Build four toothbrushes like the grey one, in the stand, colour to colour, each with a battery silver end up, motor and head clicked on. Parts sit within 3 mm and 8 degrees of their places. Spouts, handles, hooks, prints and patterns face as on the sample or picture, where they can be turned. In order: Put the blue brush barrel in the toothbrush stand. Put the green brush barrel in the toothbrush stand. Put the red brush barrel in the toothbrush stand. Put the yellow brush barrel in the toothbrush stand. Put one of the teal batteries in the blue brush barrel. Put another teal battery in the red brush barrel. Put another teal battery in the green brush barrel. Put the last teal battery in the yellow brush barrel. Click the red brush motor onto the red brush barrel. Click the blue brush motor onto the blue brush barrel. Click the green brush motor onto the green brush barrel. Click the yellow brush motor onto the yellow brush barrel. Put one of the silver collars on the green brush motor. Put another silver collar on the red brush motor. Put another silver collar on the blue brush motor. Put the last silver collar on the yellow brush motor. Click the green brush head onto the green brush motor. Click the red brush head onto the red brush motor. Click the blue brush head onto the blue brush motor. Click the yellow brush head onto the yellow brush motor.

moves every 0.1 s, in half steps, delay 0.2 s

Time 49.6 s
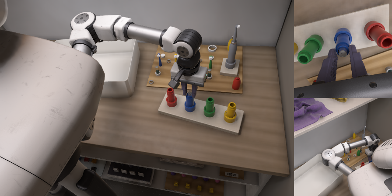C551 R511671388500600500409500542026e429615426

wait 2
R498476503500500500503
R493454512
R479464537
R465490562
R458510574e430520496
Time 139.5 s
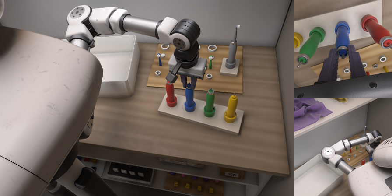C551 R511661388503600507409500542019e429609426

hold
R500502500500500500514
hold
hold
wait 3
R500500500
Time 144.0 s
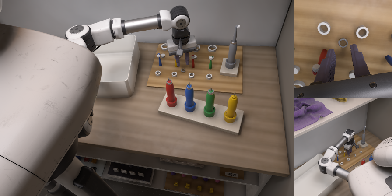C551 R509690440500600500400500491027e420626425

R500532500
R500516500
hold
hold
R500498500500500500473
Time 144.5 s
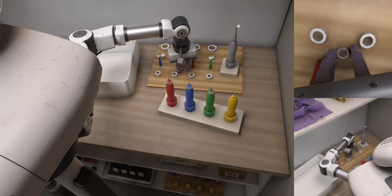C551 R509696440500600500400500491027e420630425

hold
R500500500
hold
hold
hold
hold
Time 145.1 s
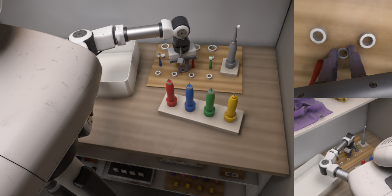C551 R509696440500600500400500491020e420630425

hold
R502472497
R505444491500504500500
R516434467500510500500
R531440440500516500500
R541446423499518502500
R546448414499518502500e543482503
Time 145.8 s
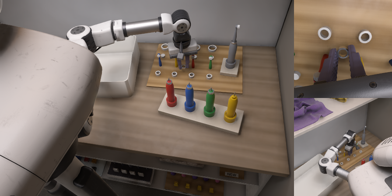C551 R512685436500600500400500495019e422624426

R547448410500518500500
R548448408500520500500
R548448408500518500500
R547448410499518502500
R547448410500518500500
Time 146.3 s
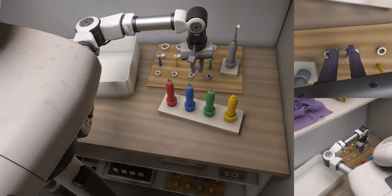C551 R524671413500600501401500513019e436617426

R547448410498518499500
R547448410498518499500
R547448410499518502500
R547448413500518500500
R543454417500518500500
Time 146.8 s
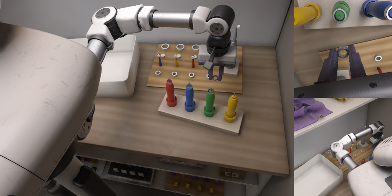C551 R536657389500600500404500529019e456609422

R532478439498514499500
R519504462498510499500
R509512485500506500500
hold
hold
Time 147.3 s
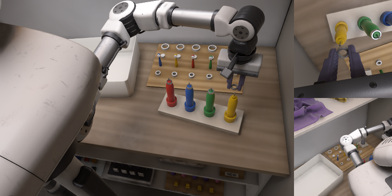C551 R545651373500600500409500541019e468606417

hold
R498512499e498518503
R500524497498502499500e502522501
R500534497
R500534500500500500500
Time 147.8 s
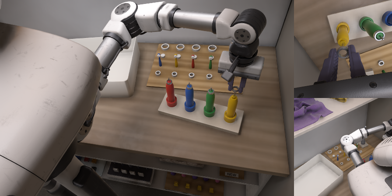C551 R545654372500600500409500542019e468608417

R500532500
R500526500
R500516500
hold
hold
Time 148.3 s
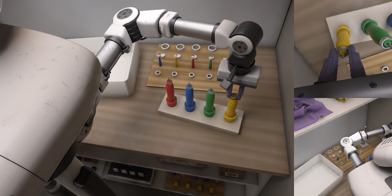C551 R545661372500600500409500542020e467612418

R500500500500500500514
hold
hold
hold
hold
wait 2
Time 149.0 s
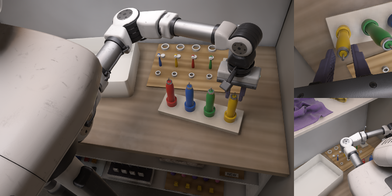C551 R545661372500600500409500542033e467612418

hold
R500472500
R498448506
R488452536500496500500
R476478570500490500495
R471506594500488500500
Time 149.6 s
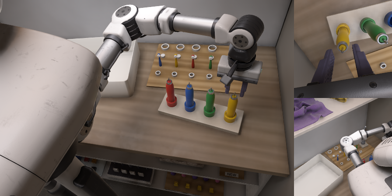C551 R544653375500600500409500541033e466608418

R468526601500490500500
R466534603500490500500
R468534604500490500500
R474534606500488500500
R480534608500488500500
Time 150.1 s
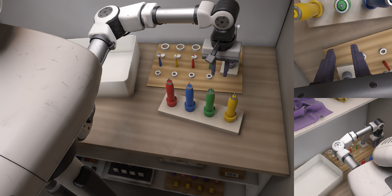C551 R536659401500600499405500531028e449612424

R493534608502490501500
R506534608502492501500
R521532607501492498500
R529532600501492498500
R527538574501494498500
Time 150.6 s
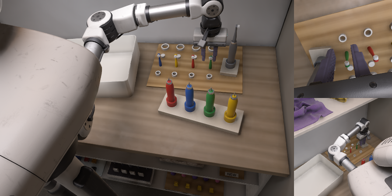C551 R535668430500600499403500523028e445616425

R520540543502494501500
R511526519
hold
R501498498501500498500
Re497508500
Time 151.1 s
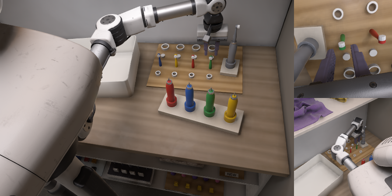C551 R539675441499600500402499519028e450618424

hold
hold
hold
hold
R500522500
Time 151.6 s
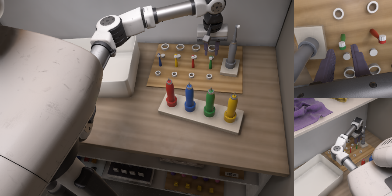C551 R539675441500600500402500519028e450619424

R502542501500498500500
R502558501
R502564501
R500562500
R500552500
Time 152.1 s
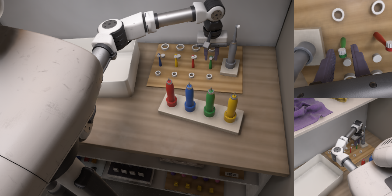C551 R539686441500600500402500518028e450625424

R500538500
R500526500
R500512500
hold
hold
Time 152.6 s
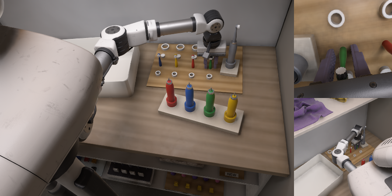C551 R539695441500600500402500518028e450629423

R500500500500500500471
hold
hold
hold
hold
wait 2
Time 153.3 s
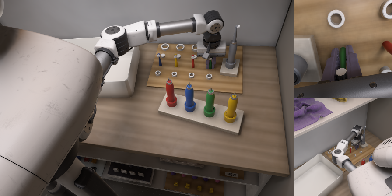C551 R539695441500600500402500518012e450629423

hold
R500472500
R498444496
R485424476500506500500
R471424450500510500500
R458434430500510500500
R452444418499510502500e451482508
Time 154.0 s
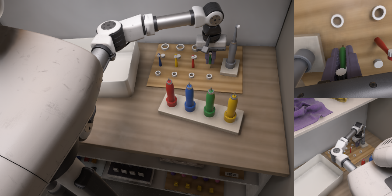C551 R536681436500600500402500521012e446622425

R455450410499510502500
R462450408499510502500
R471456412499510502500
R482460421499508502500
R492464426497508500500
